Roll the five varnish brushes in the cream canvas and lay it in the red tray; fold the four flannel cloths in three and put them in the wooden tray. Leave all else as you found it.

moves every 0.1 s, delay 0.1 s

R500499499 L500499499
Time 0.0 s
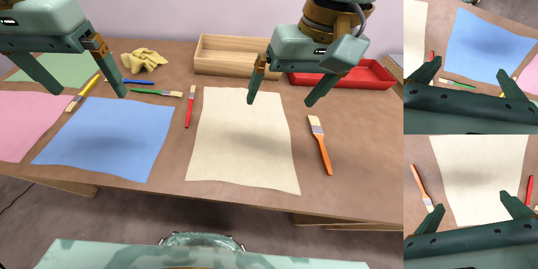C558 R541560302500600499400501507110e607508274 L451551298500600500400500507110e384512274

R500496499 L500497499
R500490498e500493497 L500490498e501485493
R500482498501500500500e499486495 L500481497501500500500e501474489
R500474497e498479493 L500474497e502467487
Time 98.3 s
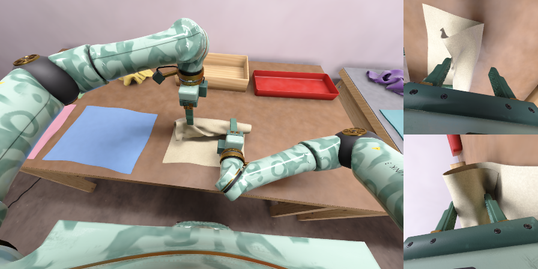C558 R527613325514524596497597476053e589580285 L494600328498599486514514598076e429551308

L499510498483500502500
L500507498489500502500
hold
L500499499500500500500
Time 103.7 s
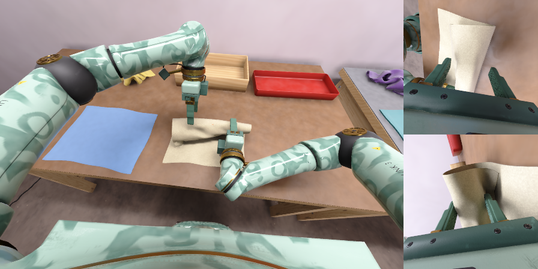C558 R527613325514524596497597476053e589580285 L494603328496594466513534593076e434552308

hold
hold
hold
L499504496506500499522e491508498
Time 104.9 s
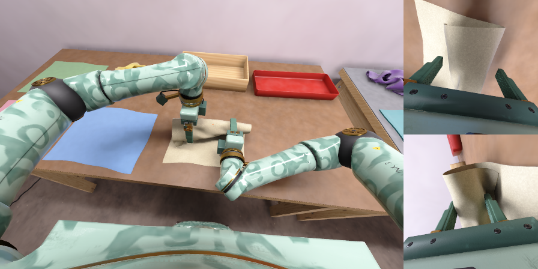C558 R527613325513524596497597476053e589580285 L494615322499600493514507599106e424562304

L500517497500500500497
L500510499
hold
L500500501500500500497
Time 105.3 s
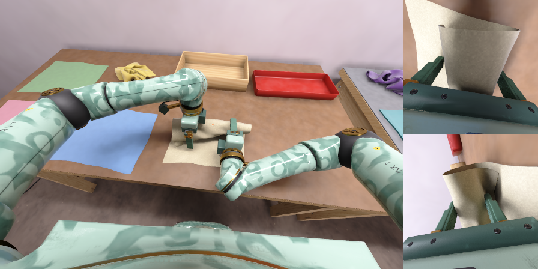C558 R527613325514524596497597476053e589580285 L493622322499600493514507599103e424567303

hold
L500500501500500500497
hold
L501499501500500500497
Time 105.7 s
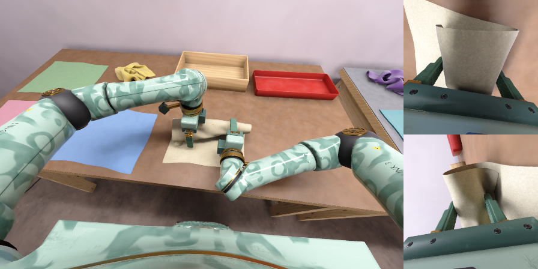C558 R527613325514524596497597476053e589580285 L493622322499600493514507599097e424567303

L501499501
L500500501500500500497
L500500501
L500500500500500500497
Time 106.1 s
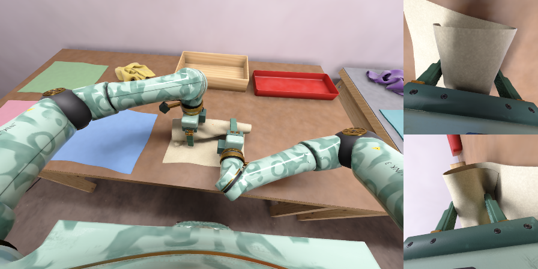C558 R527613325514524596497597476053e589580285 L494622323499600493514507599091e425567303

hold
L500499499500500500497
hold
L500499500500500500497
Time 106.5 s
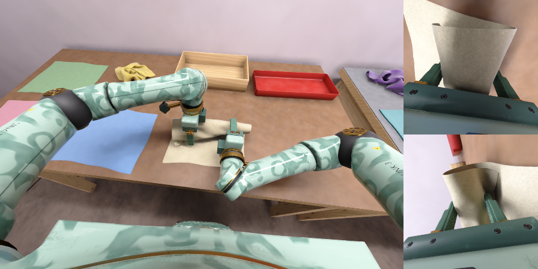C558 R527613325514524596497597476053e589580285 L494622323499600493514507599085e425567303

hold
L500500500500500500497
hold
L500500499500500500497
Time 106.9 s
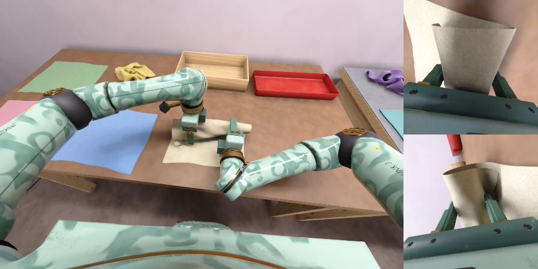C558 R527613325514524596497597476053e589580285 L494622323499600493514507599079e425567303

L500499499
L500499499500500500497
hold
L500500500500500500497
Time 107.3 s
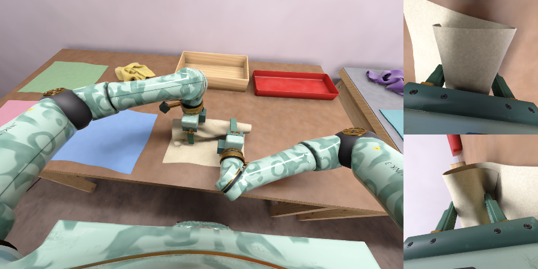C558 R527613325514524596497597476053e589580285 L494622323499600493514507599073e425567303

hold
L500499499500500500497
hold
L499499500501500500497
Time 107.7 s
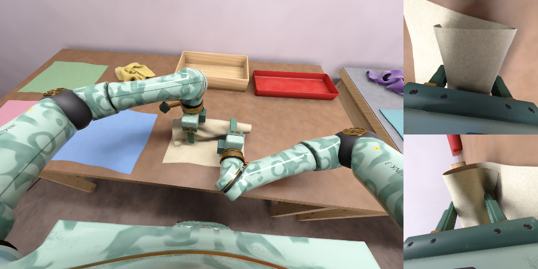C558 R527613325514524596497597476053e589580285 L494622323499600493514507599067e425567303

hold
L500500500500500500497
hold
L500500499500500500497
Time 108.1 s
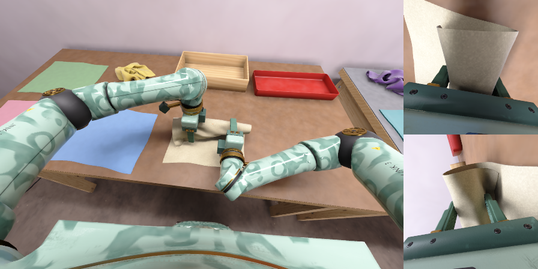C558 R527613325514524596497597476053e589580285 L494622323499600493514507599061e425567303

L500499499
L500499499500500500497
hold
L500500500500500500497
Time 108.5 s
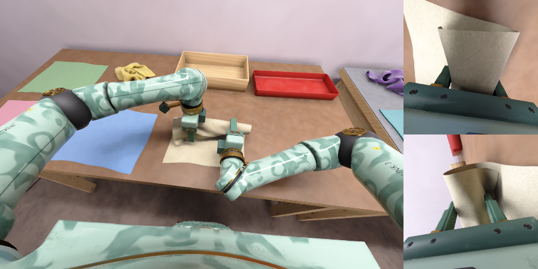C558 R527613325514524596497597476053e589580285 L494622323499600493514507599055e425567303

hold
L500500500500500500497
L500499499
L500499499500500500497
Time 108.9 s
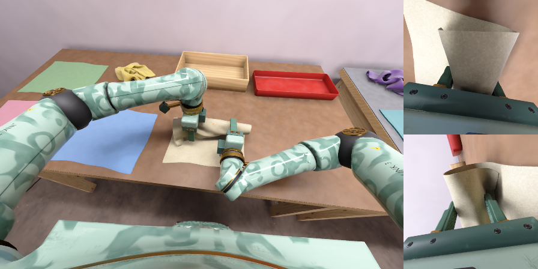C558 R527613325514524596497597476053e589580285 L494623323499600493514507599049e425567303

hold
L500500500500500500497
hold
L500499499500500500497
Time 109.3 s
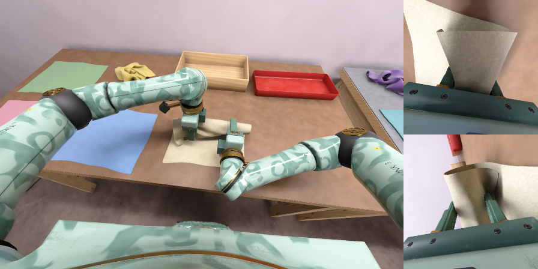C558 R527613325514524596497597476052e589580285 L494622323499600493514507599044e425567303

L500499499
L500499500500500500497
L500500500
L500500499500500500497
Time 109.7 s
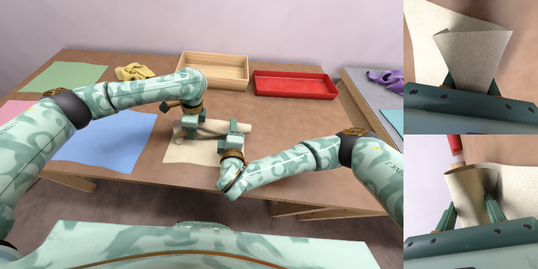C558 R527613325514524596497597476052e589580285 L494622323499600493514507599038e425567303

hold
L500499499501500500497
hold
L500500500500500499497
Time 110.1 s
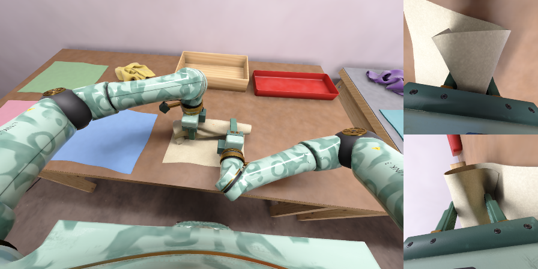C558 R527613325513524596497597476053e589580285 L493622323499600493513507599035e425567303

hold
L500499499500501500500
L500499499
hold
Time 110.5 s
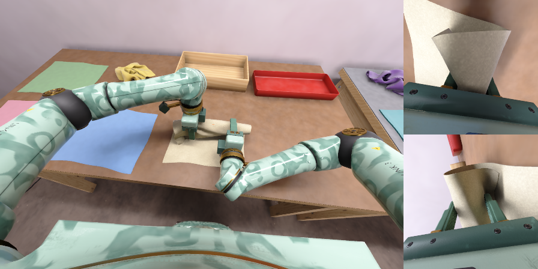C558 R527613325513524596497597476053e589580285 L493622323499600493513507599035e425567303

hold
hold
hold
hold
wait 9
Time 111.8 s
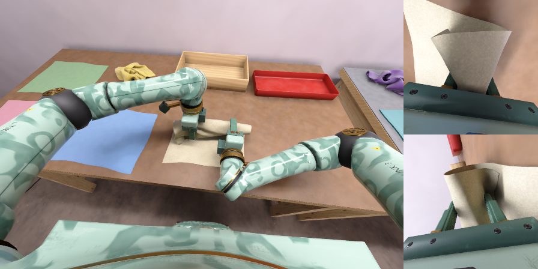C558 R527613325514524596497597476052e589580285 L493622323499600493513507599035e425567303

R500499500500500500516
R500497501
R500495501500500500521 L500500499500500500497
R499495497
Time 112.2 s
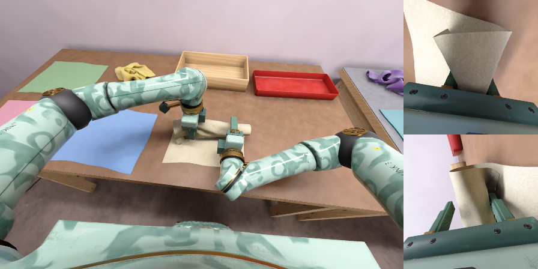C558 R527612325514524596497597476081e589580285 L494622323499600493514507599035e425567303

R499495493499500500514
R500495494493500501500e503497501 L500499500
R500496496487500502507e505490504
R500496499484500503500
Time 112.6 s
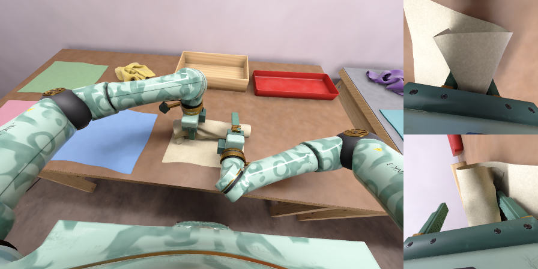C558 R527610324513530594496595470103e590578286 L493622323499600493513507599034e425567303

R500499499483500503500
R500501499482500502500
R499504498482500502500
R499505498483500503500e504486505
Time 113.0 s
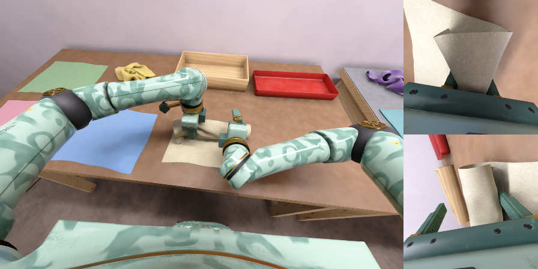C558 R527610323512553584493585447103e592574287 L494622323499600493513507599034e425567303

R500506498483500503500
R500506498482500502500
R500506497482500502500
R500506497483500502500
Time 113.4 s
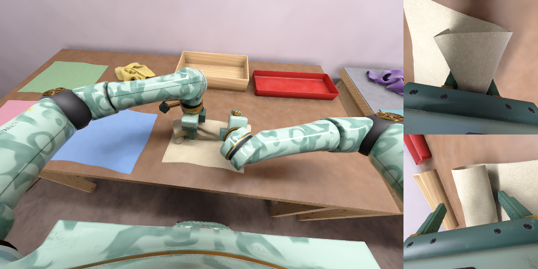C558 R527612322510571570490571430103e594570288 L494622323499600493513507599034e425567303

R500507497483500503500
R500508497483500503500
R500508497483500503500
R500508497482500502500
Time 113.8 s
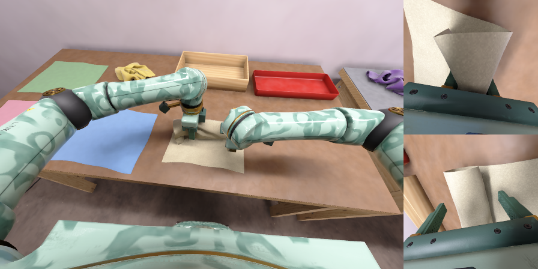C558 R527616321507588548488548413103e596566289 L494622323499600493513507599034e425567303

R500508497482500502500
R499508496483500502500
R499509496483500503500
R500509496483500503500
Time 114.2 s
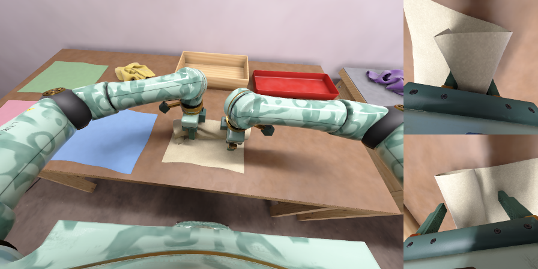C558 R527619320504597524487524404103e595566289 L493622323499600493513507599034e425567303

R500509496483500502500
R500505497483501502500
R499500498484501502500
R500498498490500502500
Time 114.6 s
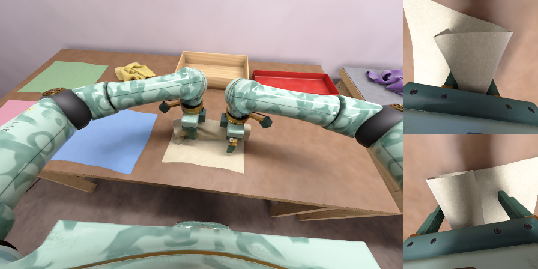C558 R527622319501600502486502401103e594566290 L493622323499600493513507599034e425567303

hold
hold
hold
hold
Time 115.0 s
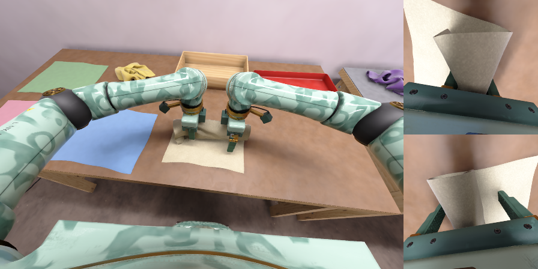C558 R526622318499600493486493401103e593565291 L493622323499600493513507599034e425567303

R500500500500500500497
R500501501
R500501501500500500497
R500501501
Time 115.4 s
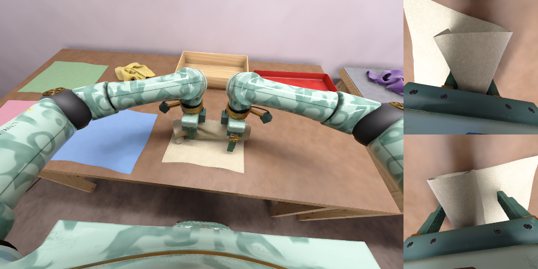C558 R527622319499600493486493401097e593565291 L494622323499600493513507599034e425567303

R500500501500500500497
R500500501
R500500500500500500497
hold
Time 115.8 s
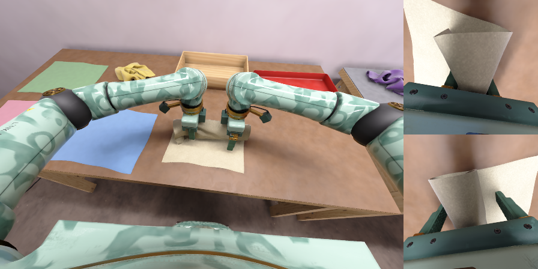C558 R527623319499600493486493401091e592565291 L494622323499600493513507599034e425567303

R500500499500500500497
hold
R500499500500500500497
hold
